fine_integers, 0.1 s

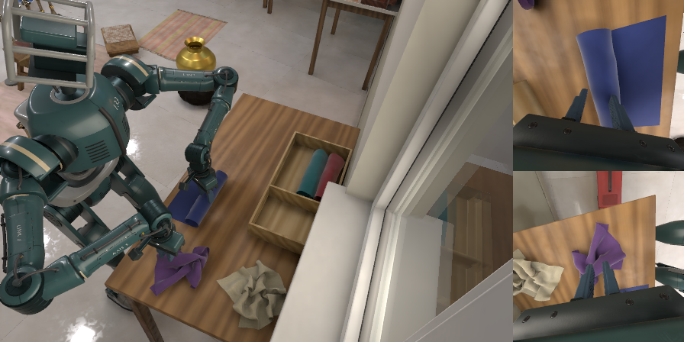R 409 -191 149, 0 0 -100, -100 0 0, 16. L 380 100 64, 11 0 -99, -90 43 -10, 40. Base. Camera 780 -562 1102, -21 62 -76, 92 39 6
40933,-19140,14885,22226,-22169,-5,1615,37992,10028,6356,-16243,25742,-892,3999,0,0,0

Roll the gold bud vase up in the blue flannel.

40956,-19128,14868,22223,-22165,-6,1615,37182,10070,5954,-16240,25767,-898,4012,-1,15,1
